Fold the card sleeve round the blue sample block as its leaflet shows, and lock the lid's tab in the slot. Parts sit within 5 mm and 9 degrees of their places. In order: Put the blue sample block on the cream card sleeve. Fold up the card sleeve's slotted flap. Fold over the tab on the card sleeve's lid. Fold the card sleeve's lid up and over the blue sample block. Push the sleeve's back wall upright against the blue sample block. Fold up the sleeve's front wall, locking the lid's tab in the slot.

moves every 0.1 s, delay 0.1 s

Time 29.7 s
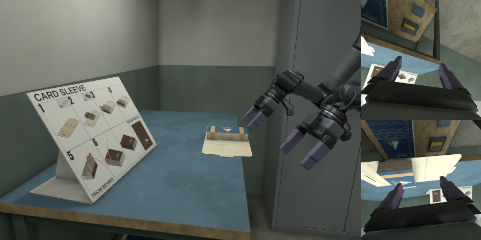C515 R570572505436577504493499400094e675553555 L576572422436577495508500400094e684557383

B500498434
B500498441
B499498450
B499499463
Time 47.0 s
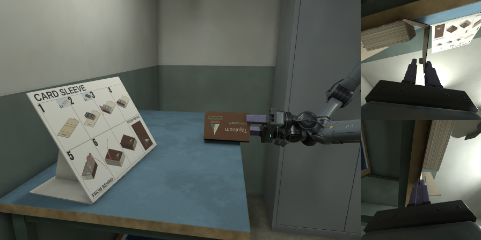C515 R573590534401500517494407463000e695554560 L567565497402501517483472406037e653551415

L528499484511501494540e518512477
L520509477510503485540e518511462
L504515467514505476528
L496515464515506474500
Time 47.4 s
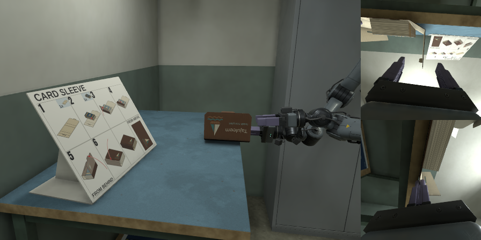C515 R574590535401500517493407463000e695554560 L575568487405519523476496403094e660555398

L496513466515506474500
L496512472514506476500
L493510479512506478500
L490509484511505480500
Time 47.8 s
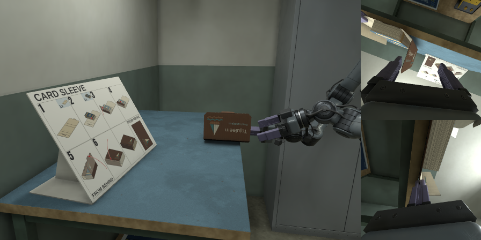C515 R573590534402500517494407463000e695554560 L572573474419545537472525408094e662550377

L485508489510505480500
L475507497510505480500
L466504504511505479500e472495524
L461503508512505479500e462489532
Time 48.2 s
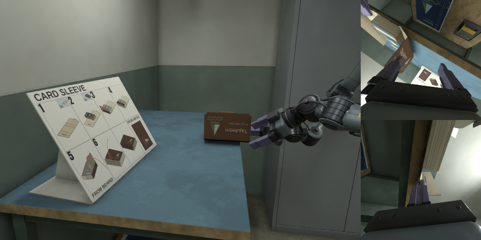C515 R574590534401500517494407463000e695554560 L562576472437559550476547415094e657549379

L461501509511505480500e458483534
L470501509509504483500
R499499500501500500500 L479500509506503487500
R500499500506500499500 L492500516503502493500
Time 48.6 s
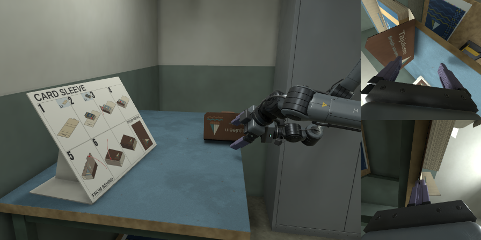C515 R573590534401500517494407463000e695554561 L549576476456565562486563424094e642542392

R500498499512500498500 L501500525
R500497499520500497500e493495504 L506501532
R500496498526500495500 L507500536
R499496497530500495500 L506499539
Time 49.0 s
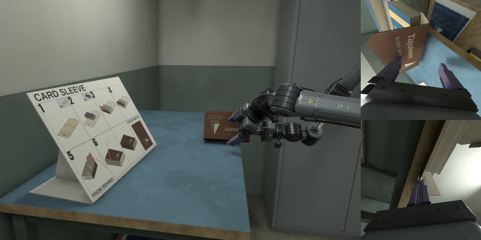C515 R573588534401500517489422438000e692552562 L550576489458565563487564425094e640541401

R499496496531500495500 L507500539
R499497495531500494500e490495503 L507500538
R499496495531500494500e489494503 L506500536499500500500
R499498495530500495500e490495502 L505501528496500501500
